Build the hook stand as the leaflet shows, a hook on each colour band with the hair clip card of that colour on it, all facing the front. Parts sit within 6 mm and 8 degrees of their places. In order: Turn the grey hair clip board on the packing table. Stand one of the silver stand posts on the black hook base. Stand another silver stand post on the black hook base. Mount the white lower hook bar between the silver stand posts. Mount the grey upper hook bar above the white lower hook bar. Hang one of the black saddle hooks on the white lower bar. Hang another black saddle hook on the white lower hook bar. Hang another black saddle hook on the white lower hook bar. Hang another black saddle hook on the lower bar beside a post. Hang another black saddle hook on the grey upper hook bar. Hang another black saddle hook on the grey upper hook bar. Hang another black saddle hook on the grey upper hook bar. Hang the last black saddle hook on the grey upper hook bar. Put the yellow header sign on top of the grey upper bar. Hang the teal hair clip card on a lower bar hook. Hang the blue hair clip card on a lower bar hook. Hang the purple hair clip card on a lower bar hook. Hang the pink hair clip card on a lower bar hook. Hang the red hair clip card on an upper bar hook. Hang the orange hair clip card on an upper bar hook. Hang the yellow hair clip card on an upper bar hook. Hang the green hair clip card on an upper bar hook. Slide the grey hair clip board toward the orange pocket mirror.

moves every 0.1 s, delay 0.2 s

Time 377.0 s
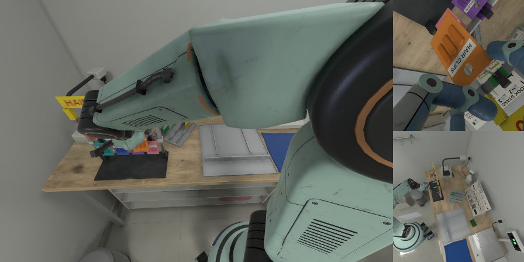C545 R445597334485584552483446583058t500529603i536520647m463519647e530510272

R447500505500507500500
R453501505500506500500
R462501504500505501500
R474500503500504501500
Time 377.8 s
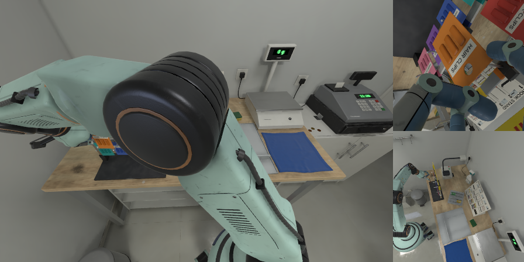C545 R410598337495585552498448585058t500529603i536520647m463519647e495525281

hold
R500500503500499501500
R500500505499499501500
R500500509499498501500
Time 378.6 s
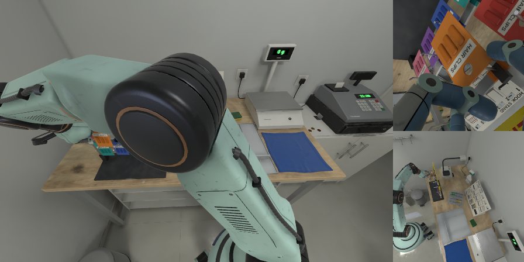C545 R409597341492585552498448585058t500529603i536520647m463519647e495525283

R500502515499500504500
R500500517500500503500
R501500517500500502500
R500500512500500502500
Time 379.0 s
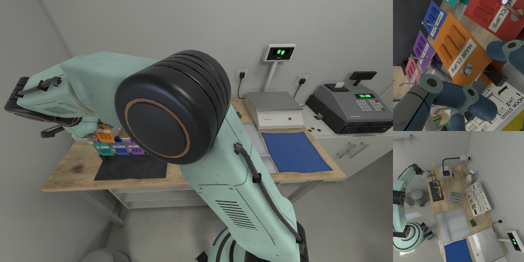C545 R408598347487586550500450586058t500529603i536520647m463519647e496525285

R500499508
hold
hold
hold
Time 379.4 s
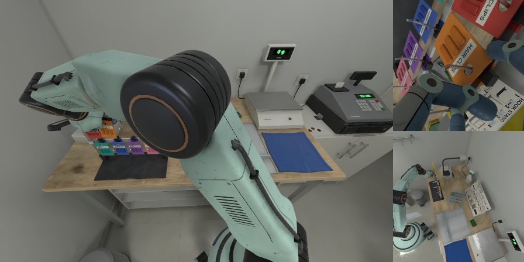C545 R409598353485585550502450586058t500528603i536520647m463519647e496526287

Ri504502500m496502500
hold
hold
Ri504502500m496503500
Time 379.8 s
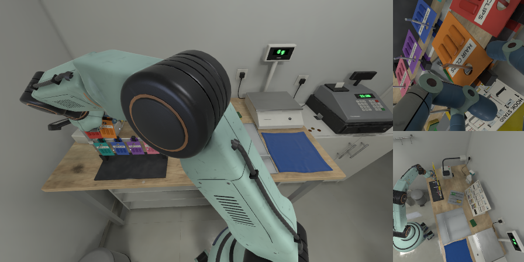C545 R409598353484585550502450586061t500529603i537521647m462520647e496526287

Ri502502500m498503500
Ri501501500
hold
hold
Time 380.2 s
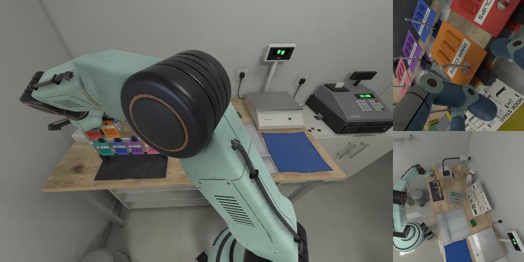C545 R409598353484585550502449586066t500528603i541523646m458523647e496526287

hold
hold
hold
hold
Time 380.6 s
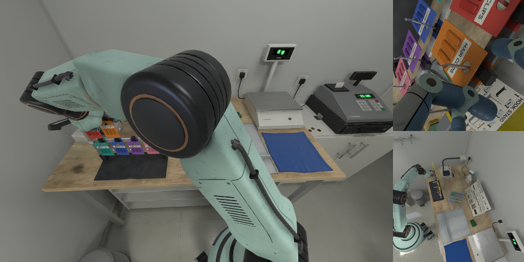C545 R409598353484585550502449586066t500529603i541523646m458524647e496526287

hold
hold
R501497499
R501493497
R503487494
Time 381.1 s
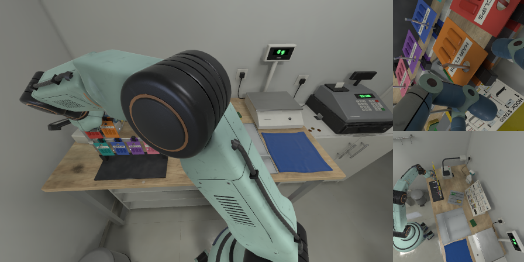C545 R409598353484585550502450586066t500529603i541523646m458524647e496526287

R508484492500499500500
R519487492500496500500
R532492494500493499500
R544498495500491498500
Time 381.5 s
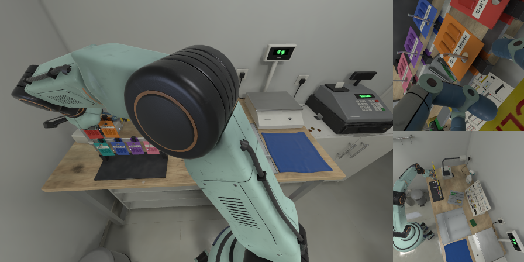C545 R411592350484585550500449586066t500528603i541523646m458524647e503521284

R552502496499489498500
R554504497499488499500
R554504497499489499500
R555504496500489498500
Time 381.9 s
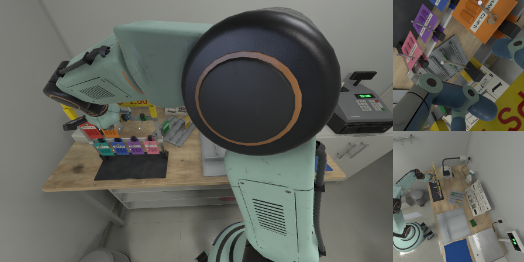C545 R428592349479585548488449585067t500529603i541523646m458524647e517514280

R553504497500489498500
R550505501499489498500
R548507506499489498500
R542511514500489498500
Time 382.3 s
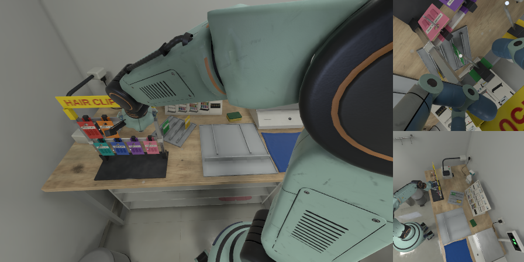C545 R452593347471585543473449582066t500528603i541523646m458524646e535509271

R536514521501490498500
R529517530502490499500
R523519536502491499500
R520522541502492499500
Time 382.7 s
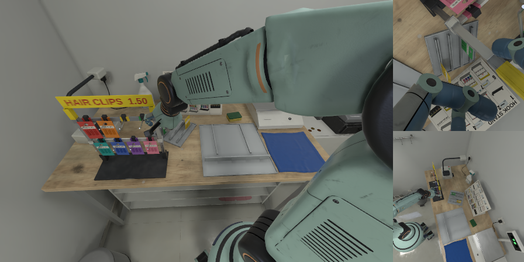C545 R472599355465586538458450576067t500529603i541523646m458524646e540508267

R518523545503492499500
R517524547503491499500
R516524546503491500500
R514526544503491500500
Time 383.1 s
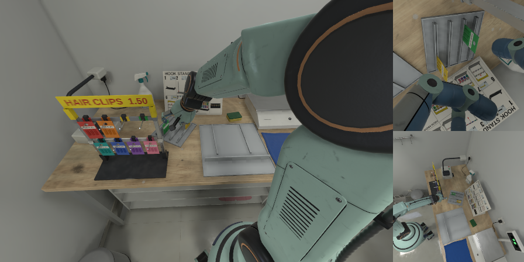C545 R480607371461585536450448569066t500529603i541523646m458524646e535510278

R513528545503490499500
R510528544503489499500
R508530543503489499500
R507532543502489499500
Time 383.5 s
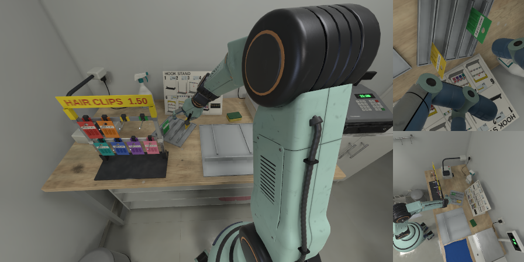C545 R487620393456584532439446558066t500529603i541523646m458524647e531520305

R506532543502488499500
R504528537502489499500
R504524531502491499500
R503517522502494499500
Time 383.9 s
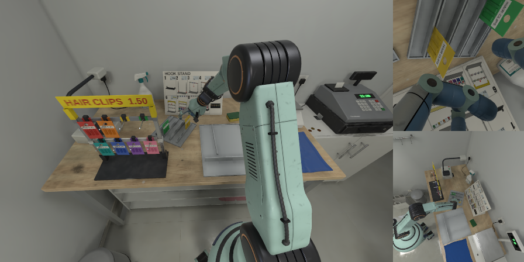C545 R490632410452584526430446547067t500529603i541523646m458524646e531532321

R501510513502497499500
R500505506
R500502501500500500500
hold
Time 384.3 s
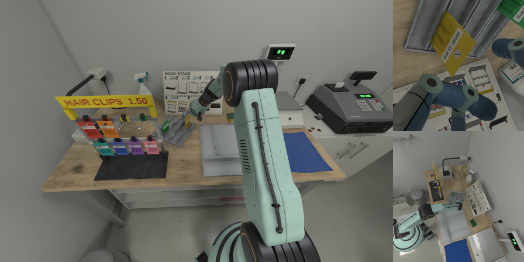C545 R491641420451584523425446538066t500528603i541523646m458524646e531542332

hold
R500503500
R500507500
R500512500
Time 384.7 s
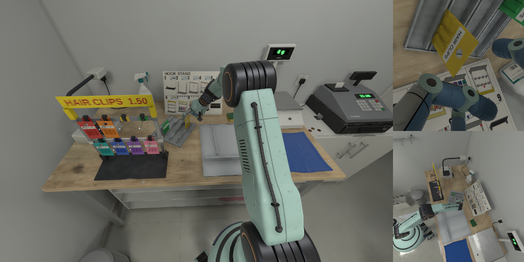C545 R491641420451584523425446538067t500529603i541523646m458524647e531543332

R500516500501500501500
R500514500501501501500
R500509500
R500504500
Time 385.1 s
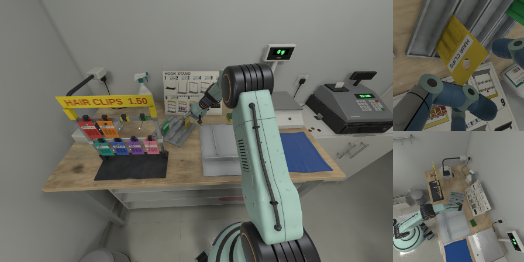C545 R491647420450583524426445538066t500529603i541523646m458524646e531545334

hold
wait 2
Ri497498500m503498500
hold
Ri497498500m503498500
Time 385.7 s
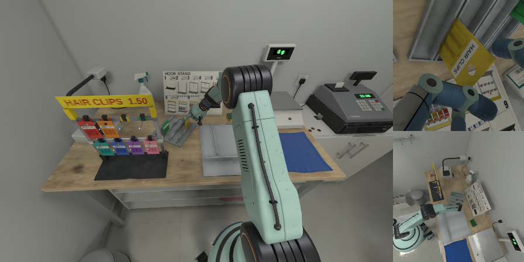C545 R491648420451583524426445538066t500528603i541523646m458524647e531545334

Ri497499500m503498500
Ri497499500m503498500
Ri497499500m503499500
Ri497498500m503499500
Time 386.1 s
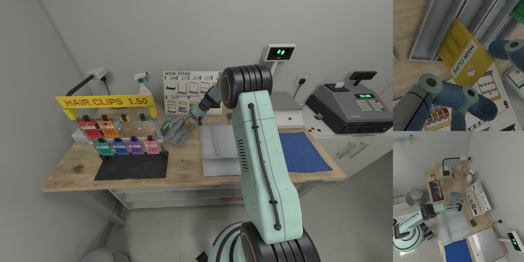C545 R491648420451583524426445538061t500529603i537521647m462522647e531545334

Rm504499500
Ri497499500
Ri496499500m504499500
Ri495500499m505500499
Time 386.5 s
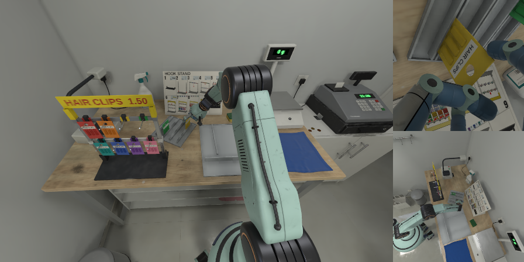C545 R491648420451583524426445538059t500529603i537520647m463521647e531545334

hold
Ri495500499
R500497500
R500492500
R500485499
R499480496499501499500
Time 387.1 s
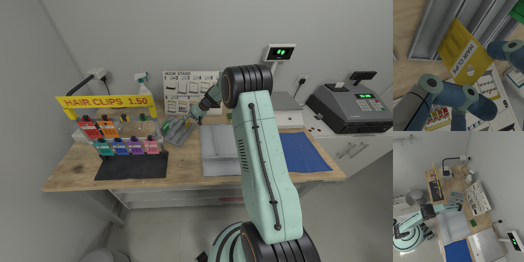C545 R491647420450583524426445538059t500528603i536521647m464521646e531545334

R497478485497503498500
R495477474495505497500
R494478463493507495500
R493479455491508494500
